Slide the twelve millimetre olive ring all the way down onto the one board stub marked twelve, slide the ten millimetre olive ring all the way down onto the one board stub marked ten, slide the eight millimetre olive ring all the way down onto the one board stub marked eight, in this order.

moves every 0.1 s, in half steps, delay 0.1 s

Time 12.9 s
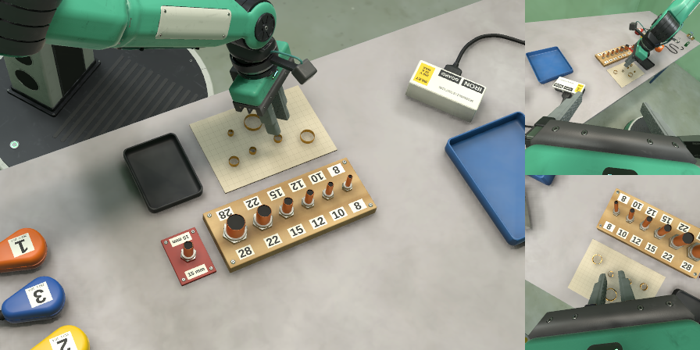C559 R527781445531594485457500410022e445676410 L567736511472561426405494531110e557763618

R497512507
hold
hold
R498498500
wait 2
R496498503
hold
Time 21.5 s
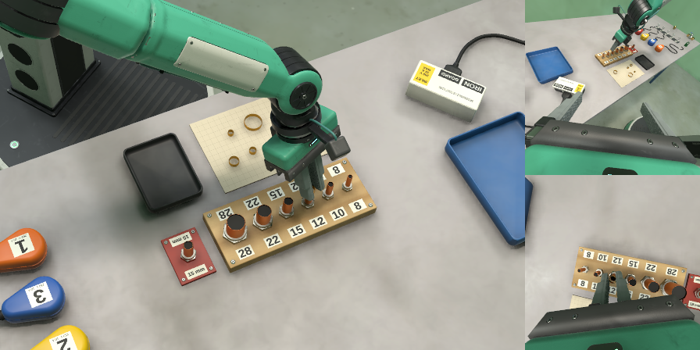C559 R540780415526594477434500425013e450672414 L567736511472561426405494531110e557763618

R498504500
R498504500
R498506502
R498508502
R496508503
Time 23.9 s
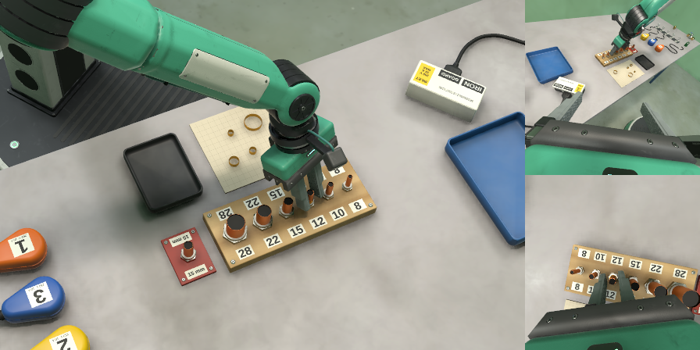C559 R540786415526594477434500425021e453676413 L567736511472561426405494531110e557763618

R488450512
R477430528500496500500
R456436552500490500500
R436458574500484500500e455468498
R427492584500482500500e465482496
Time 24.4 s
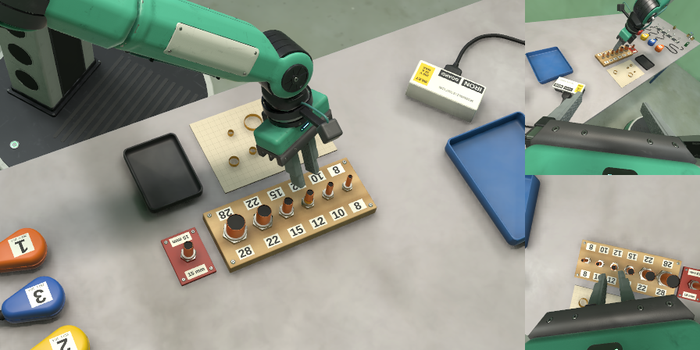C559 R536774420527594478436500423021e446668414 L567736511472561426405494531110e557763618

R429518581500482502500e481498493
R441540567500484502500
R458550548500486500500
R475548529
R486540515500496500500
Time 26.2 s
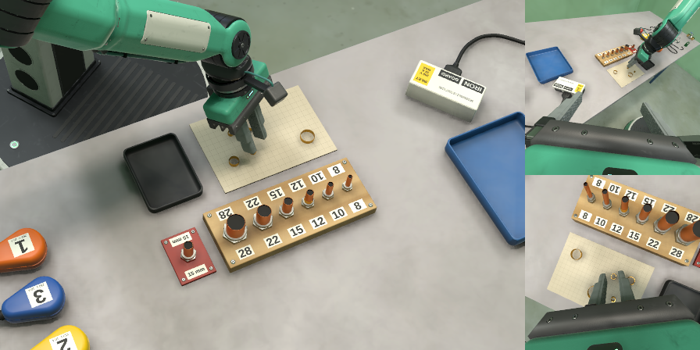C559 R519788439530594482450500414021e443673411 L567736511472561426405494531110e557763618

R500518498
R498510500
R498504502
hold
hold
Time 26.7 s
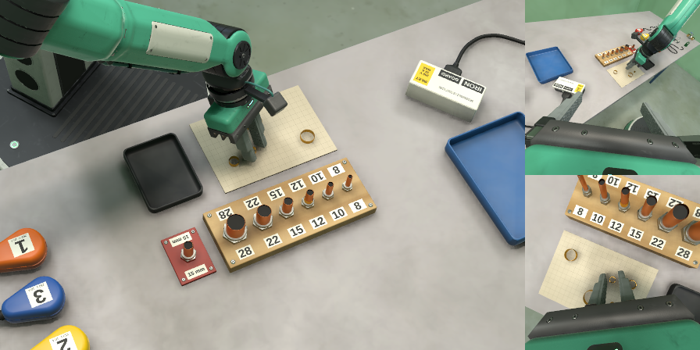C559 R519792439530594482450500414021e445676410 L567736511472561426405494531110e557763618

hold
R498498502
R499498504
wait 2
R498498502
hold
R498498502500500500497
R498500502500500500496
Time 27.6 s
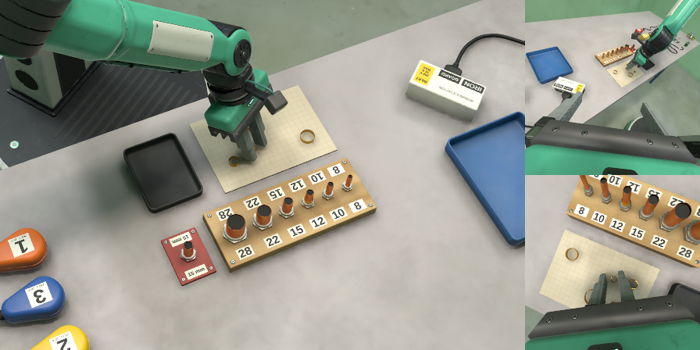C559 R519792439530594482450500414021e446676410 L567736511472561426405494531110e557763618

hold
R498498500500500500497
hold
R498498500500500500497
hold
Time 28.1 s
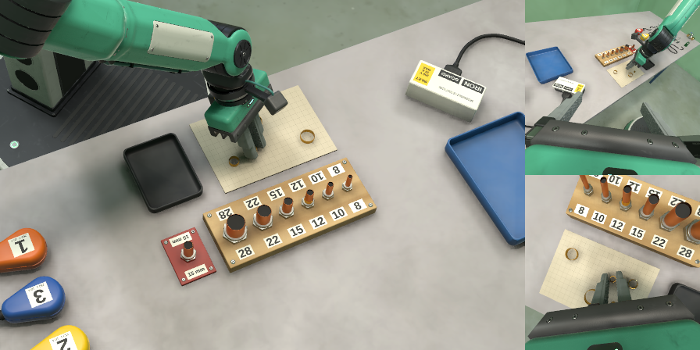C559 R519792439530594483450500414014e446676410 L567736511472561426405494531110e557763618

R498498502500500500497
hold
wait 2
R498500500
R498504500
hold
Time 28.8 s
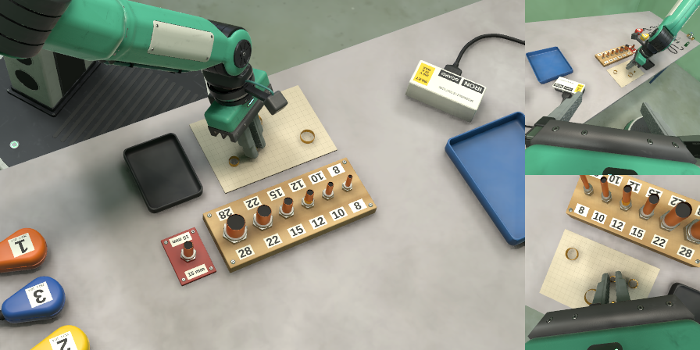C559 R519792439530594483450500414012e446676410 L567736511472561426405494531110e557763618

R498502500500500500509
hold
hold
hold
hold
R500492502500500500490
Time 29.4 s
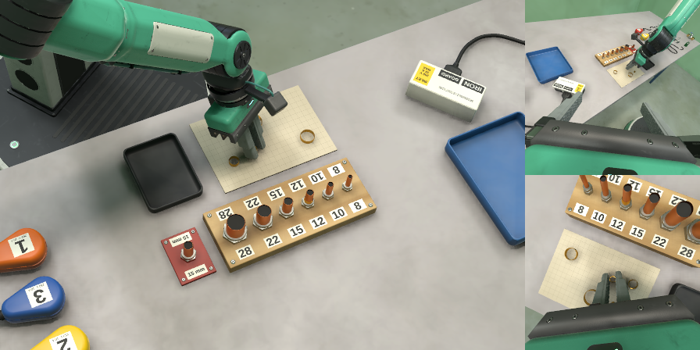C559 R519793439530594483450500414012e446677410 L567736511472561426405494531110e557763618

R500480500
R507454495500504500500
R518432487500508500500
R538426473500514500500
R558434460500518500500
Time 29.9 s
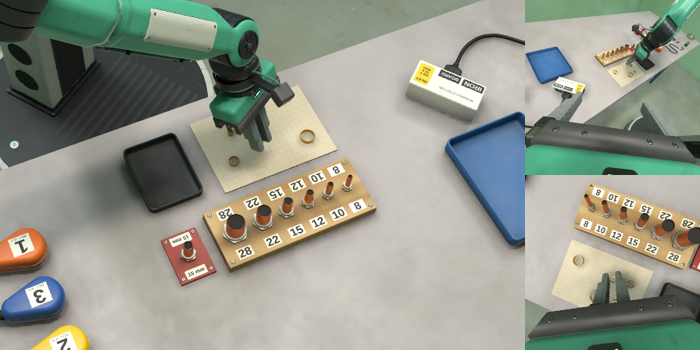C559 R522783437529594482447500415011e443671411 L567736511472561426405494531110e557763618

R571452451500520500500
R574468447498518500500
R572484447498518500500
R565496452500516498500e542528507
R550510461500512498500e534544498
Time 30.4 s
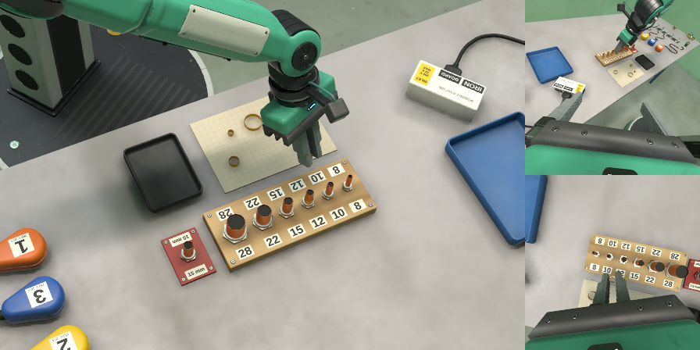C559 R541774424525594477433500426011e451667416 L567736511472561426405494531110e557763618

R537518469498508498500e525548494
R521518482e519536495
R507512495e511524496
R498506500e506512499
Re504504501
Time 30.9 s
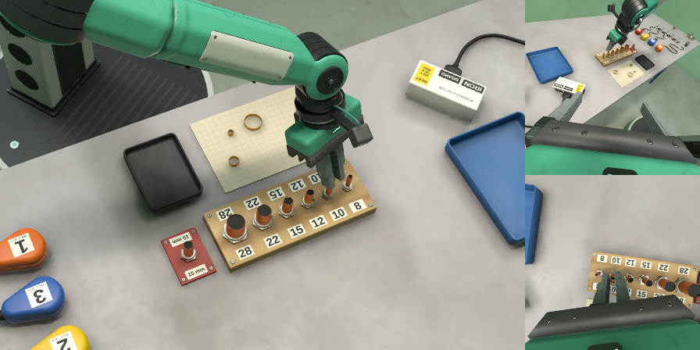C559 R548778419524594475430500429011e456676415 L567736511472561426405494531110e557763618

R498498500
hold
hold
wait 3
L498500500
hold
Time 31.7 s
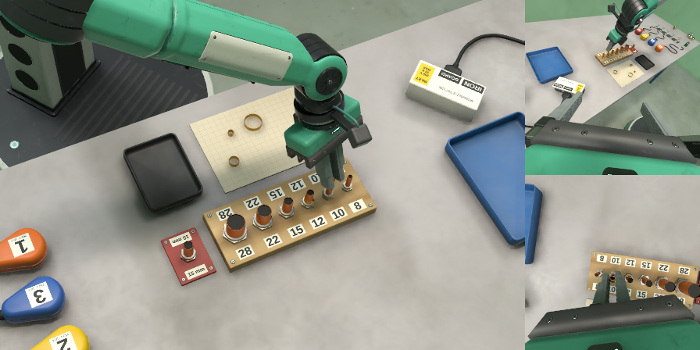C559 R548778419525594475430500429011e456676415 L567736511472561426405494531110e557763618

L498502502
L498502502
Re502508500 L498502502e501506496
hold
L498502500
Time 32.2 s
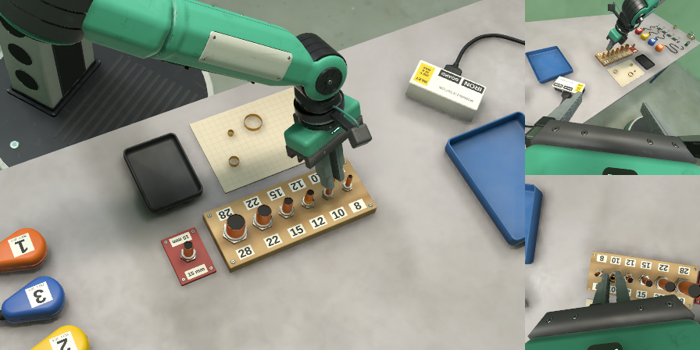C559 R548778419525594475430500429011e456676415 L567737511472561426405494531110e557764618

L498502500
Re502508502 L498504502e502506498
R498498502 L498504502
L498504502
L498502500
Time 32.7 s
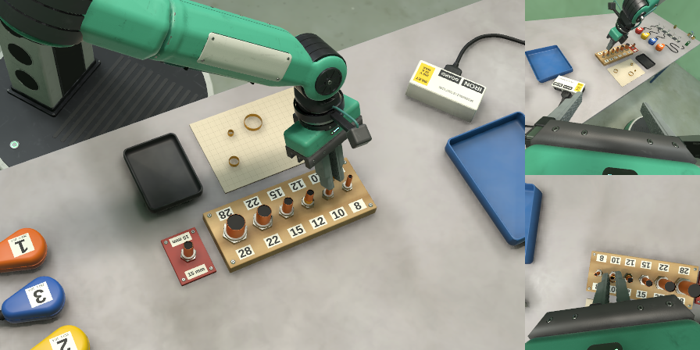C559 R548778419525594475430500429011e455677415 L567738511472561426405494531110e557765618

Re502510500 L498504500e501508496
L498506500e501510496
L498506502e502510498
L498504502e500506498
L498506502e500508498
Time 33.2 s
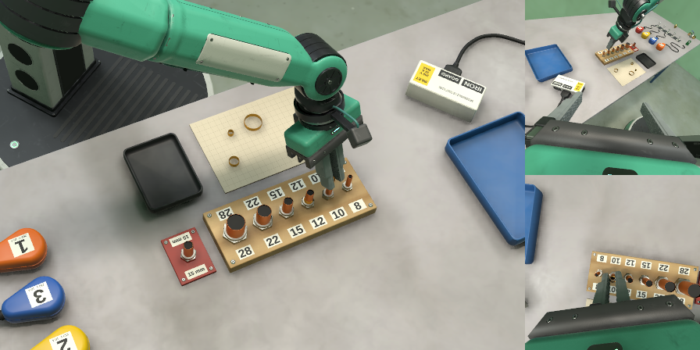C559 R548778419525594475430500429011e454678415 L567740511472561426405494531110e557767618

L498506500e500508498
L498506500e502508498
L498506500e502508498
L498506502e500510498
L498506502e500510498
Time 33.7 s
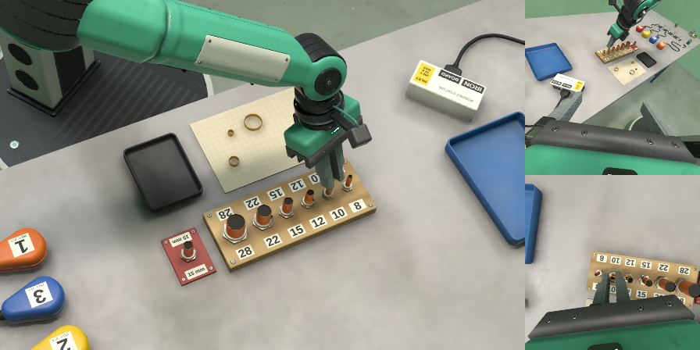C559 R548778419525594475430500429011e454679415 L567742511472561426405494531110e557769618

L498508502e500510498
L498508500e500510498
L498508500e500510498
L498508500e500512500
L498510502e500512498
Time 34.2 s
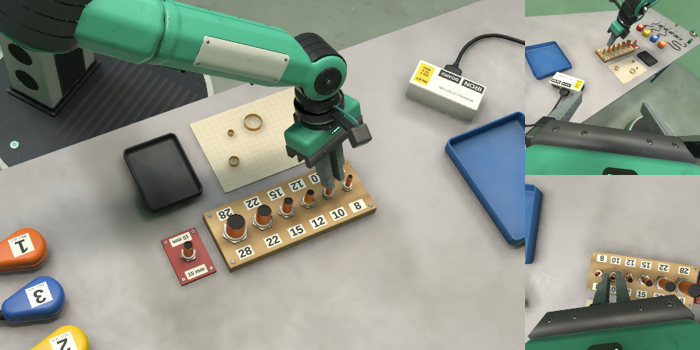C559 R548778419525594475430500429011e453680415 L567745511472561426405494531110e557771618

L498508502e500512498
L498508502e500510498
Re502510502 L498508500e502510498
L498510500e502512498
L498510500e500512498
